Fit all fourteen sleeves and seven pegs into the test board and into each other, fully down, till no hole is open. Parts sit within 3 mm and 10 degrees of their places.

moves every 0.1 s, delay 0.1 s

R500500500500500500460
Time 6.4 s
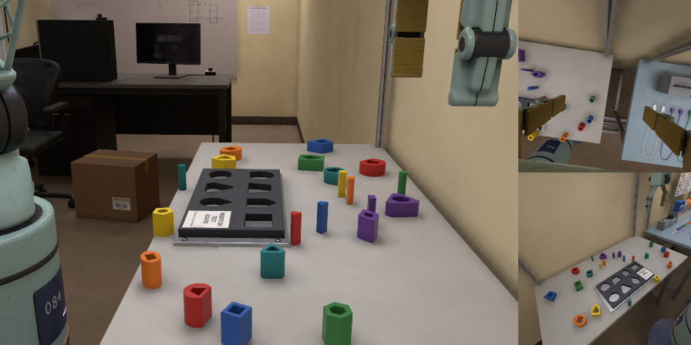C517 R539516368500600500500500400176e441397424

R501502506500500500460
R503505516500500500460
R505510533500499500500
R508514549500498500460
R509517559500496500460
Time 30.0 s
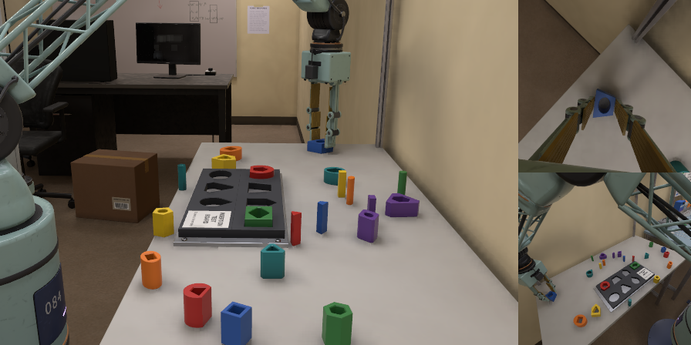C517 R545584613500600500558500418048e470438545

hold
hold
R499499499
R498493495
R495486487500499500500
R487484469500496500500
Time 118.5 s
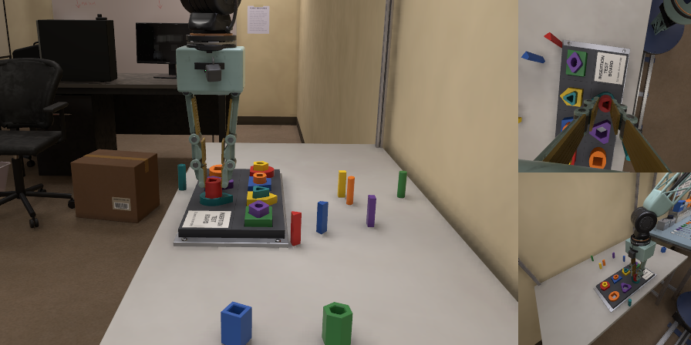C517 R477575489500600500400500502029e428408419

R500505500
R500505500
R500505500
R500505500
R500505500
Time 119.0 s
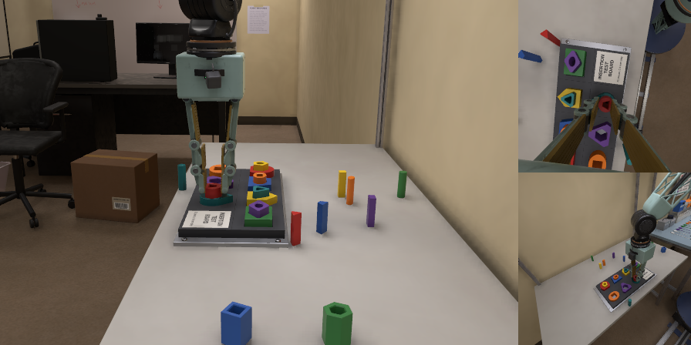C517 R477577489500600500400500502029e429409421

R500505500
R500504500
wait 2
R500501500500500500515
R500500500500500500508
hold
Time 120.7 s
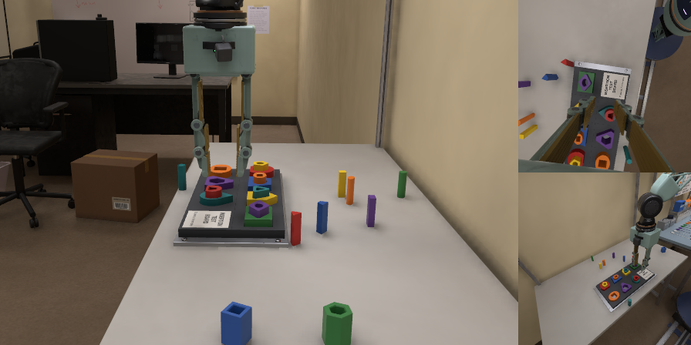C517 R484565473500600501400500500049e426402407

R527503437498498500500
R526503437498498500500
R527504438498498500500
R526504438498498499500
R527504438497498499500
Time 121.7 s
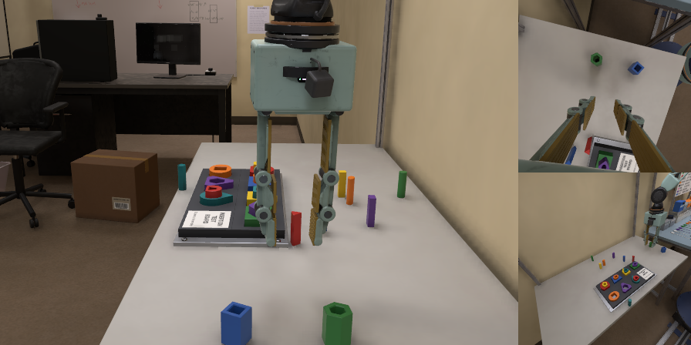C517 R512568407499600503400499491049e439396374

R522506448
R518507458497499499500
R514509467
R509511480
R504511490
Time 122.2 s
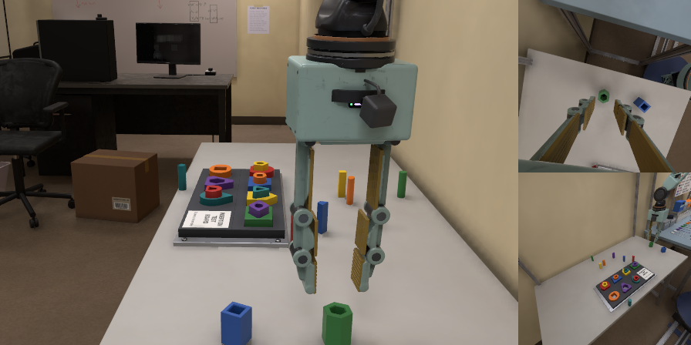C517 R522572384499600502401499489049e446398363

R501507497
hold
hold
hold
R501505500
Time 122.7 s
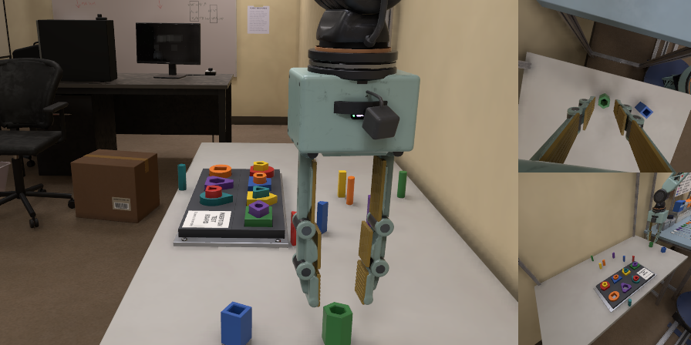C517 R522574383500600500401500489049e449399363

R500510500
R500514500
R500513500
R501510500
R500506500500500500471
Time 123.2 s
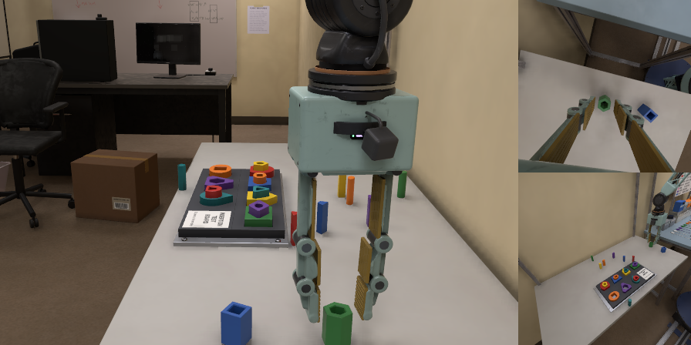C517 R522579383500600500401500489049e452401364

hold
hold
hold
hold
hold
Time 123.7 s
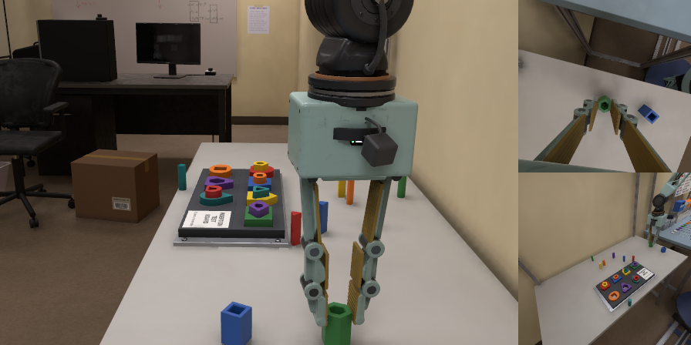C517 R522580383500600500401500489030e454402365

R500499501
R499492504
R496484511
R489480528500497500500
R484481547500494500500
R479485558500490500500
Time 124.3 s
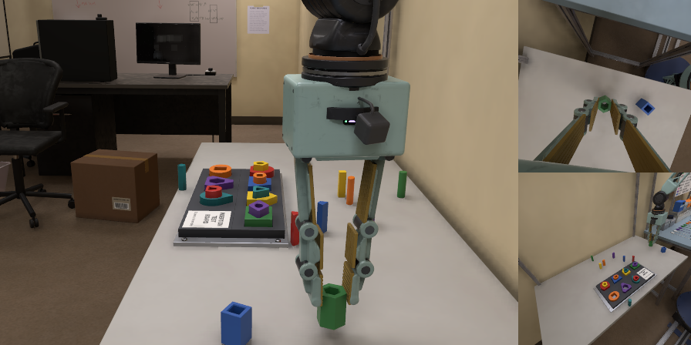C517 R520575388500600500401500488030e448399366

R478489562501487501500
R477491563502485501500
R477493564502485502500
R477493564502485502500
R478494564503484502500
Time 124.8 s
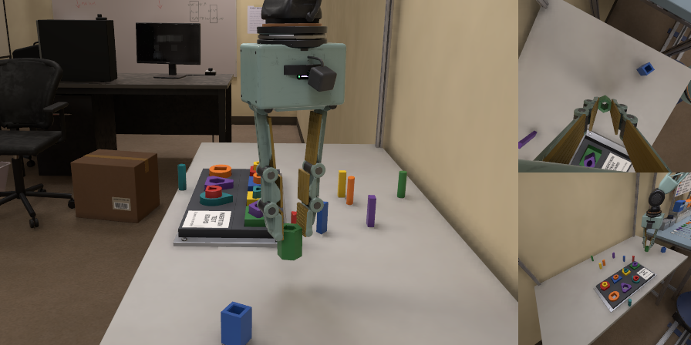C517 R509568421501600498406501466030e438398382

R477494564503484501500
R477494563503485501500
R477494564503485501500
R477494563502484502500
R477494564502484502500
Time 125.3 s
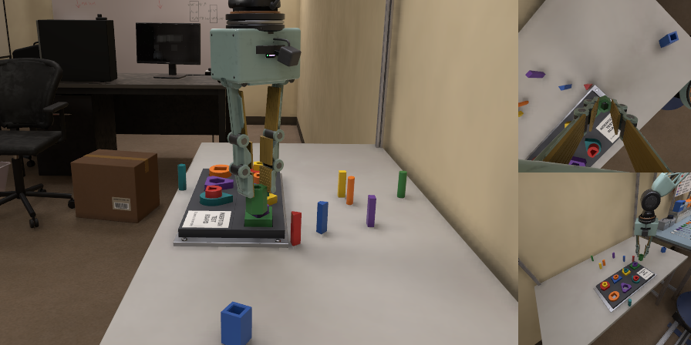C517 R497565455502600498420500440030e432400398

R478494564502485502500
R478496562502485501500
R479497560503486501500
R480499556503488501500
R482501551503490501500
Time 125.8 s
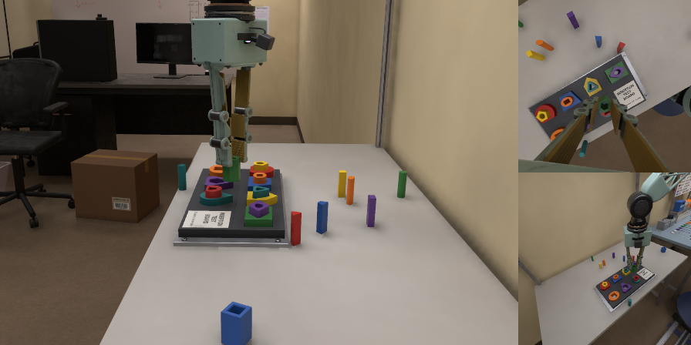C517 R485562488501600498439499421030e428406415

R485505543502493501500
R488508535502496500500
R492513525
R495515517
R498514508502499501500
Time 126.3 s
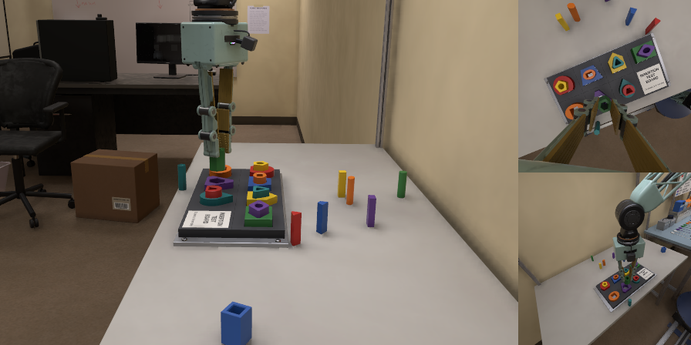C517 R477564510501600498448499414030e426413428

R500511502
R501505500
R500502500
hold
hold
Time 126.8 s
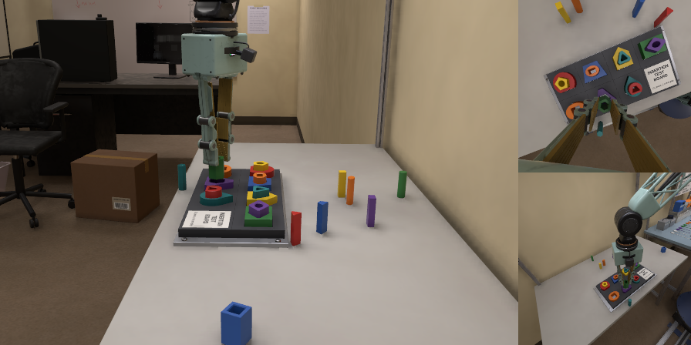C517 R477569512500600500449500414030e427415430

hold
R501501500
R501502500
R501504500
R500504499
R500505500
R500505500
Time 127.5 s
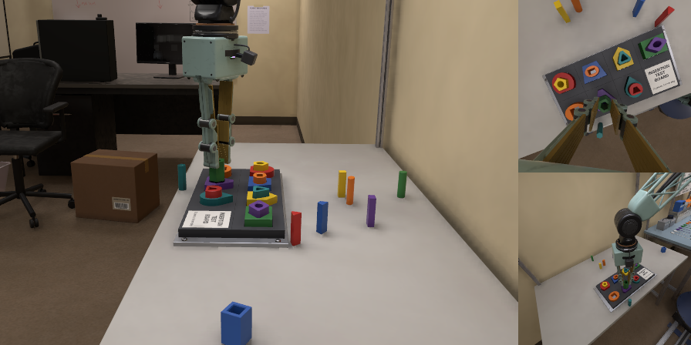C517 R477571512500600500449500414030e428416431

R500506500
R500506500
R500505500
R500505500
R500505500
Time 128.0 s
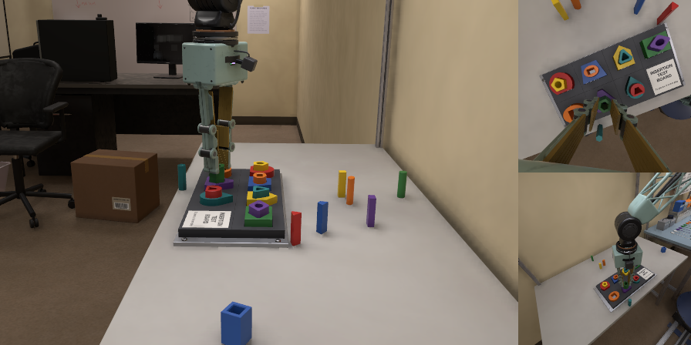C517 R477574512500600500449500414030e429417432

R500505500
R500505500
R500505500
R500505500
R500505500
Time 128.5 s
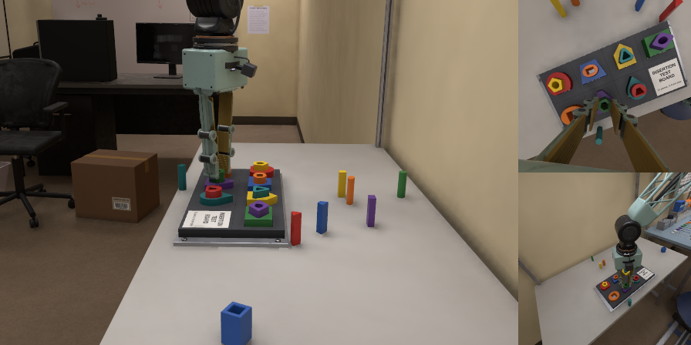C517 R477577512500600500449500414030e429418433

R500505500
R500505500
hold
hold
R500501500500500500514
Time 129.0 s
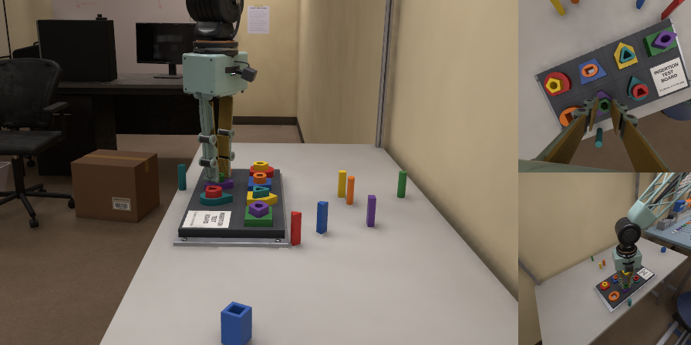C517 R477578512500600500449500414030e430419434

R500500500500500500508
hold
R500499500
R500499500
R500496500
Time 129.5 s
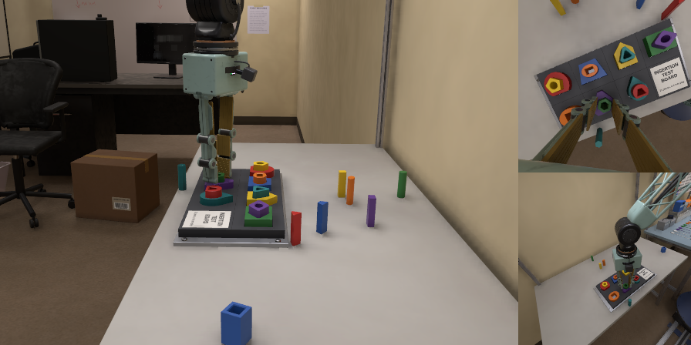C517 R477578512500600500449500414038e430419434

R500488500
R500478497500500500507
R502467484
R504463468
R507473451500500500500
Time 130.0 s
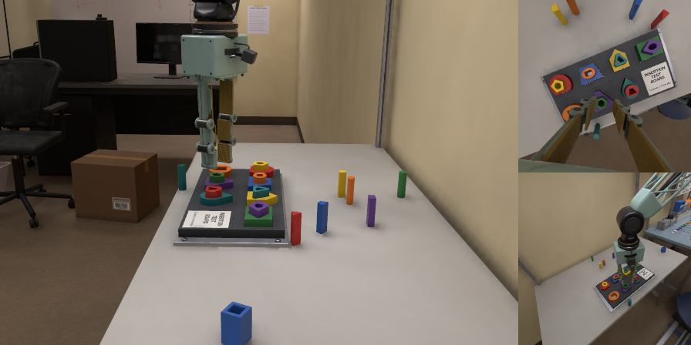C517 R478567507500600500449500414045e428414429

R508490439
R508501433
R508504432499499501500
R509504432498499500500
R509505432497499500500
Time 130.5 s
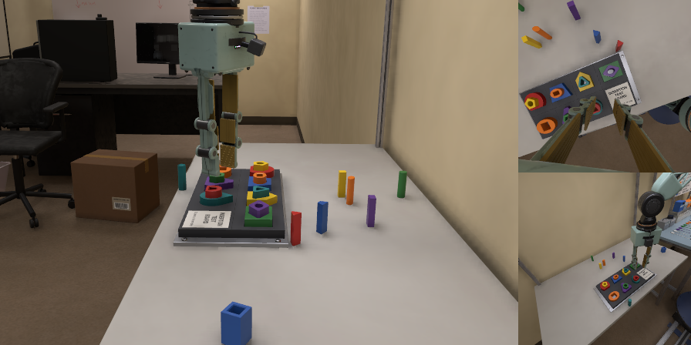C517 R482564474500600502450502413045e425401407

R508504432
R508505432
R508505433497499500500
R508505432
R509505432
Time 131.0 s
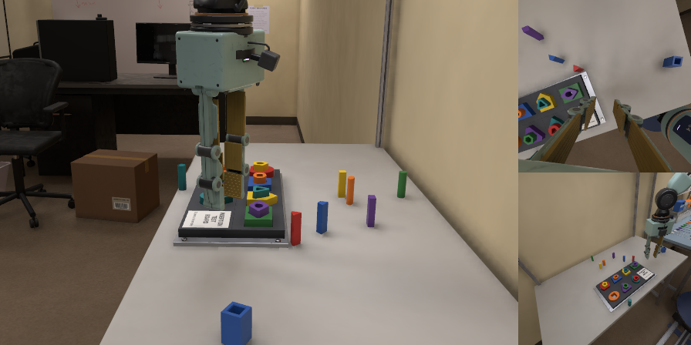C517 R486566438500600502451502413045e425394387

R508505432497499500500
R508505432
R508505433
R508505437
R507506444
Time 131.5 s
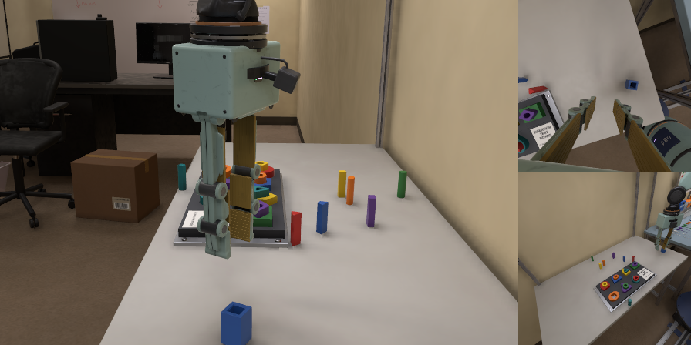C517 R490568402499600503452502412045e426390370

R505508454
R504510464
R503511478
R502510489497499499500
R501507497
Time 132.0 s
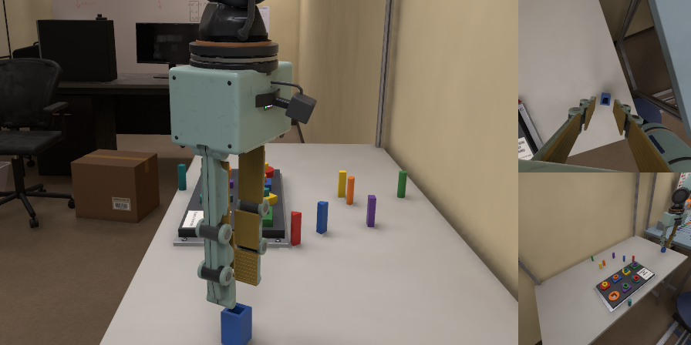C517 R492573383500600502452502412045e429390361

hold
hold
hold
R500505499
R500510500
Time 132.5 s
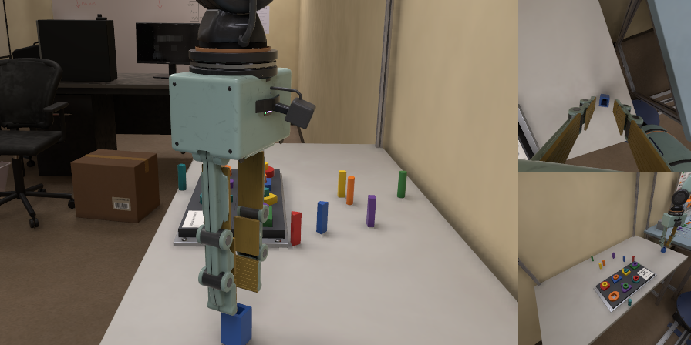C517 R492574383500600500453500412045e430391362

R501513500
R500512500
R500510500
R500506500500500500471
R500503500
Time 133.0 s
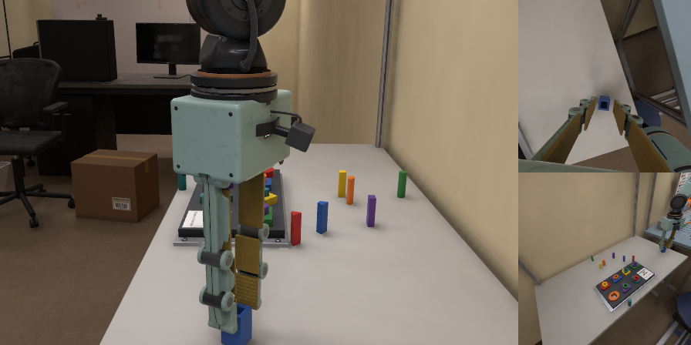C517 R492580383500600500453500412045e436393364

hold
hold
hold
hold
R500498501
R500492506
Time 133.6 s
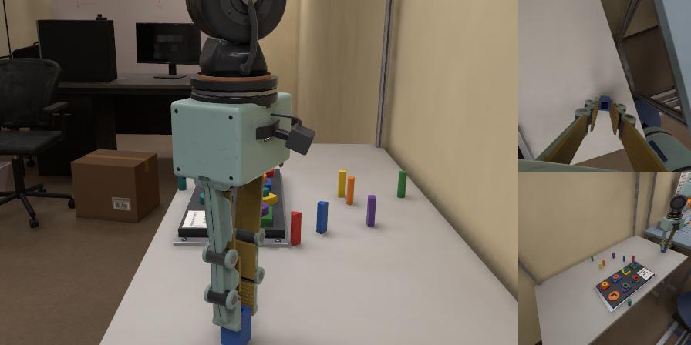C517 R492581383500600500453500412026e437394364

R499486514
R496485533500498500500
R494487551500497500500
R493489563500496501500
R493491566502494501500
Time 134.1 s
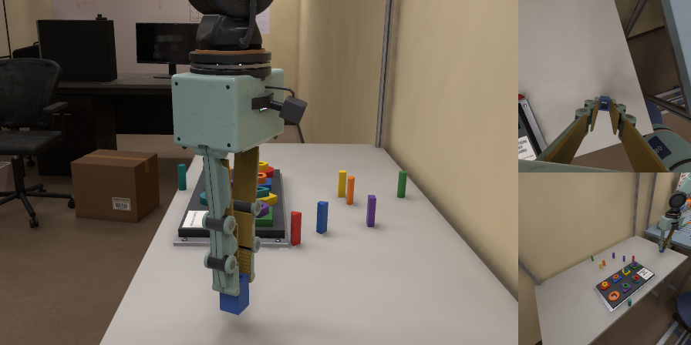C517 R491574396501600498455499411026e430392370

R493493568503493501500
R493493567504493501500
R493493568504493502500
R493493568503493502500
R493494567503493501500
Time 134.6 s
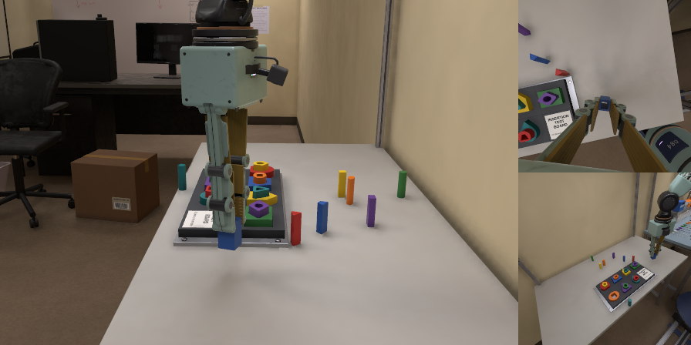C517 R488570431501600497466498406026e428395386

R492495567503492501500
R492494567503492501500
R493494568503493501500
R494493567503493501500
R494494568503493500500
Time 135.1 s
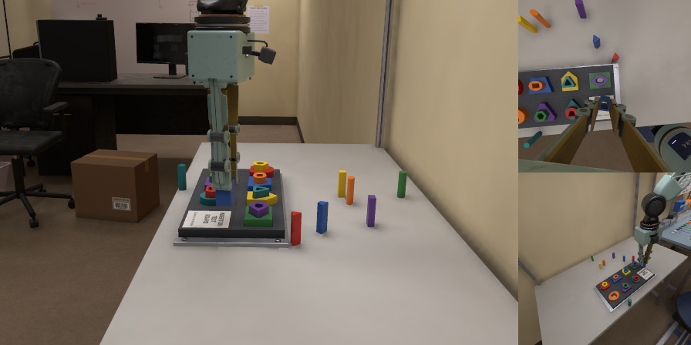C517 R484566467500600497479497402026e427401404

R493494568503493500500
R493494568503493500500
R494495566503493501500
R494497564503493501500
R494499559503494500500
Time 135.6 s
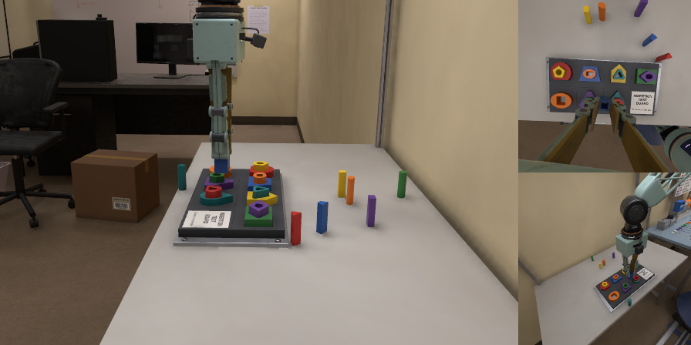C517 R480562503500600498491498400026e427410424

R495501553503496500500
R496505546502497500500
R497509538502498500500
R498513528
R499515517
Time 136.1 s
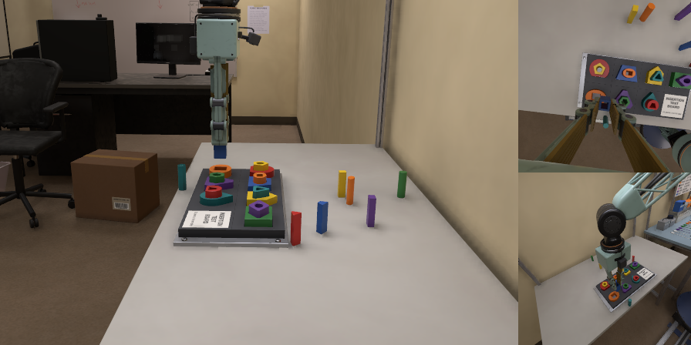C517 R477563530500600498499498400026e428423441

R500515508
R501511502
R501505500
hold
R500500500
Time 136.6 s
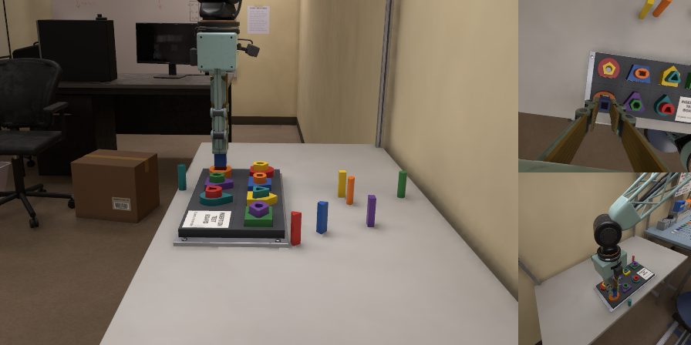C517 R477569535500600500499500400026e429426444

hold
hold
hold
R500501500
R500502500
R499503500
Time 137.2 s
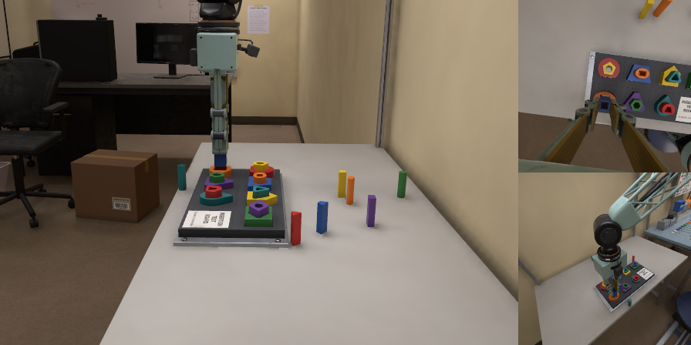C517 R477569535500600500499500400026e429426444

R499504500
R500505500
R500506500
R500506500
R500505500
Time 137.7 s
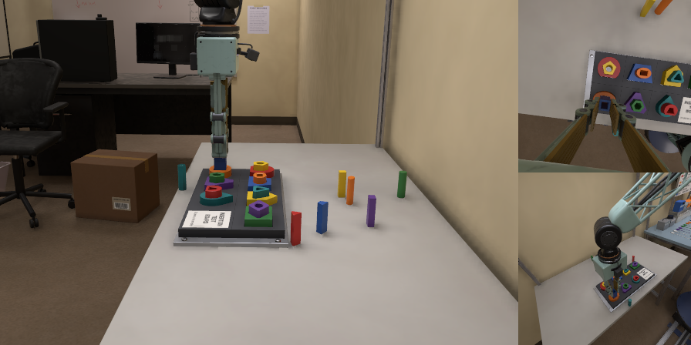C517 R477572535500600500499500400026e429427445

R500504500
R500504500
R500505500
R500505500
R500505500
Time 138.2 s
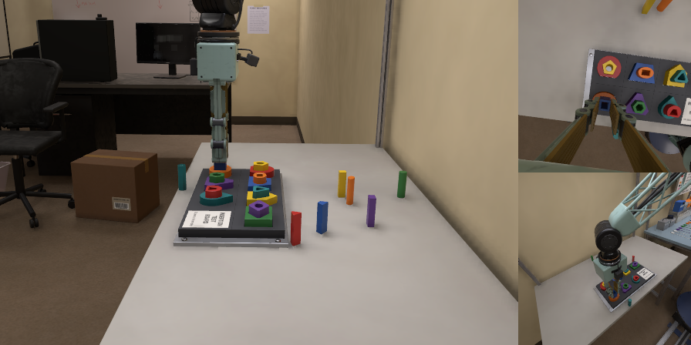C517 R477575535500600500499500400026e430428446

R500505500
R500505500
R500505500
R500505500
R500506500
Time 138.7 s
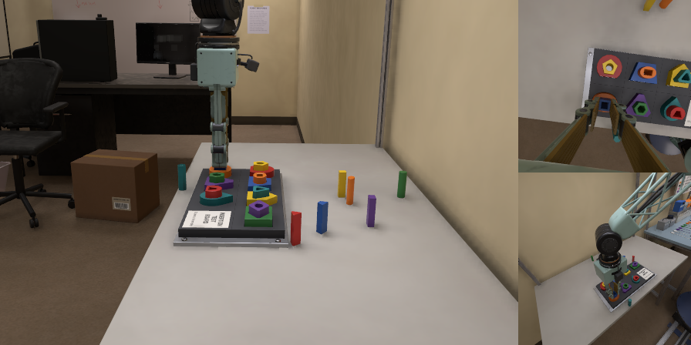C517 R477577535500600500499500400026e430429447

R500505500
hold
hold
R500501500500500500515
R500500500500500500508
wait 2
